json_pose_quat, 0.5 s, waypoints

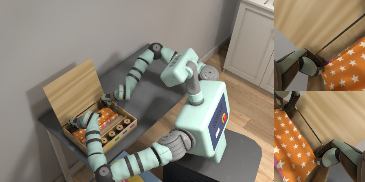R 597 56 54, 13 0 -99, 99 0 13, 0, tips 13 35 102, 17 45 104, 3 45 104. L 650 257 53, 13 0 -99, -99 1 -13, 0, tips 12 -34 103, 17 -44 104, 4 -44 104. Base. Camera -83 940 1332, 33 -61 -72, -88 -47 -1
{"right": {"position": [0.597, 0.056, 0.054], "rotation": [0.047, 0.707, 0.704, 0.045], "gripper": 0.000, "thumb": [0.013, 0.035, 0.102], "index": [0.017, 0.045, 0.104], "middle": [0.003, 0.045, 0.104]}, "left": {"position": [0.650, 0.257, 0.053], "rotation": [0.048, -0.704, 0.707, -0.046], "gripper": 0.000, "thumb": [0.012, -0.034, 0.103], "index": [0.017, -0.044, 0.104], "middle": [0.004, -0.044, 0.104]}, "base": [0.000, 0.000, 0.000]}

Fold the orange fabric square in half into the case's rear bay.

{"right": {"position": [0.598, 0.055, 0.039], "rotation": [0.048, 0.707, 0.704, 0.046], "thumb": [0.014, 0.041, 0.100], "index": [0.017, 0.041, 0.103], "middle": [0.003, 0.044, 0.104]}, "left": {"position": [0.652, 0.256, 0.040], "rotation": [0.050, -0.704, 0.707, -0.048], "thumb": [0.014, -0.042, 0.100], "index": [0.017, -0.037, 0.102], "middle": [0.004, -0.043, 0.103]}}
